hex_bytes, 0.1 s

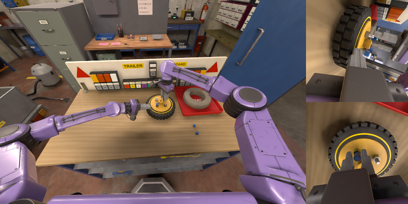R 76 480 476, 0 100 0, 55 0 -84, 22. L -30 501 414, 85 36 39, 33 -93 15, 0. Base. Head -1 48. Camera 568, 0 74 67, 100 0 0

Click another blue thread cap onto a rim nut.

7FF8007BF800800800C45800800800800800800FFC800800800800800
